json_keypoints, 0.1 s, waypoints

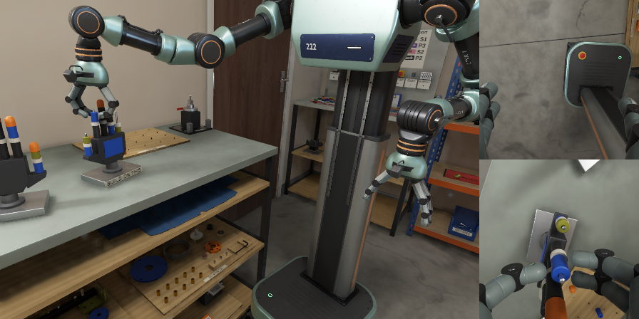R 676 -351 1036, 3 -8 -100, 64 -76 8, 23, tips 0 -21 129, 12 18 131, -12 19 131. L 151 262 861, 0 0 -100, 0 -100 0, 126, tips 0 75 145, 12 -74 147, -12 -74 147. Base. Camera 897 479 1226, -63 -69 -36, -75 66 4
{"right": {"points": [672.5, -341.6, 1155.8, 662.4, -334.4, 1034.5, 689.6, -366.9, 1037.8], "thumb": [0.0, -20.9, 129.5], "index": [11.5, 18.4, 131.0], "middle": [-11.5, 19.1, 130.8]}, "left": {"points": [151.3, 261.9, 981.5, 151.0, 188.9, 861.4, 151.0, 335.0, 861.5], "thumb": [0.0, 75.1, 145.4], "index": [11.5, -74.1, 146.5], "middle": [-11.5, -74.1, 146.5]}, "base": [0.0, 0.0, 0.000]}

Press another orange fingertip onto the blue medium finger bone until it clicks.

{"right": {"points": [672.1, -345.6, 1186.8, 662.1, -338.6, 1065.6, 689.1, -370.9, 1068.8], "thumb": [0.0, -20.8, 129.6], "index": [11.5, 19.0, 130.9], "middle": [-11.5, 19.3, 130.5]}, "left": {"points": [151.7, 262.3, 981.4, 151.3, 188.9, 861.6, 151.4, 335.0, 861.3]}, "base": [0.5, 0.0, 0.000]}
